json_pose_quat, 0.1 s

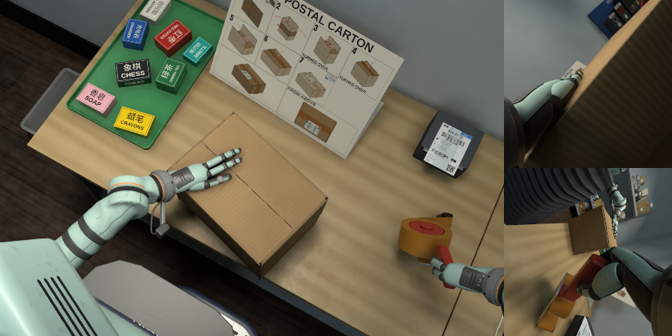R 442 -422 208, 38 14 -92, -23 97 5, 16, tips 11 24 104, 18 52 105, 4 54 106. L 384 74 160, 39 -21 -90, -79 43 -44, 24, tips 42 -88 62, 22 -121 81, 4 -129 85. Base. Camera 90 -176 1245, 31 16 -94, 49 -87 1
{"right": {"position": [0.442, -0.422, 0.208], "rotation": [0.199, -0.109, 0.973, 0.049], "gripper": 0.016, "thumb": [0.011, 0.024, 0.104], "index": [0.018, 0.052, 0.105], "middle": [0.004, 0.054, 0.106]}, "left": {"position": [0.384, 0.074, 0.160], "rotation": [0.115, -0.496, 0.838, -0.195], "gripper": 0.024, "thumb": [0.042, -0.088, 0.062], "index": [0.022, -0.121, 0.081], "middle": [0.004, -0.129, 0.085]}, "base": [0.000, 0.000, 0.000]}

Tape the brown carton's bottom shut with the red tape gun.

{"right": {"position": [0.490, -0.414, 0.233], "rotation": [0.188, -0.104, 0.975, 0.053], "gripper": 0.001, "thumb": [0.016, 0.051, 0.093], "index": [0.017, 0.034, 0.098], "middle": [0.004, 0.042, 0.101]}, "left": {"position": [0.384, 0.076, 0.151], "rotation": [0.106, -0.495, 0.844, -0.178], "gripper": 0.009, "thumb": [0.041, -0.088, 0.063], "index": [0.022, -0.113, 0.089], "middle": [0.006, -0.118, 0.095]}}
